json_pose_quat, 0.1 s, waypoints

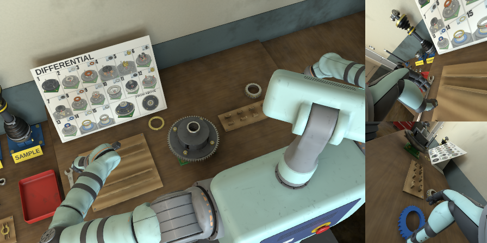R 439 -376 45, 1 2 -100, 50 86 2, 81, tips 13 -9 103, 17 88 104, 3 88 105. L 405 433 67, 1 5 -100, -61 -79 -4, 28, tips 13 -19 104, 18 -59 105, 4 -60 105. Base. Camera -173 298 1180, 49 -18 -85, -37 -93 -1
{"right": {"position": [0.439, -0.376, 0.045], "rotation": [0.001, 0.260, 0.966, 0.012], "gripper": 0.081, "thumb": [0.013, -0.009, 0.103], "index": [0.017, 0.088, 0.104], "middle": [0.003, 0.088, 0.105]}, "left": {"position": [0.405, 0.433, 0.067], "rotation": [0.025, -0.946, 0.323, 0.005], "gripper": 0.028, "thumb": [0.013, -0.019, 0.104], "index": [0.018, -0.059, 0.105], "middle": [0.004, -0.060, 0.105]}, "base": [0.000, 0.000, 0.000]}

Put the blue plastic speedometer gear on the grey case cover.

{"right": {"position": [0.439, -0.376, 0.046], "rotation": [0.002, 0.260, 0.965, 0.011], "gripper": 0.080, "thumb": [0.013, -0.010, 0.104], "index": [0.017, 0.088, 0.105], "middle": [0.003, 0.090, 0.105]}, "left": {"position": [0.407, 0.417, 0.072], "rotation": [0.017, -0.916, 0.400, 0.002], "thumb": [0.012, -0.019, 0.104], "middle": [0.003, -0.060, 0.105]}}
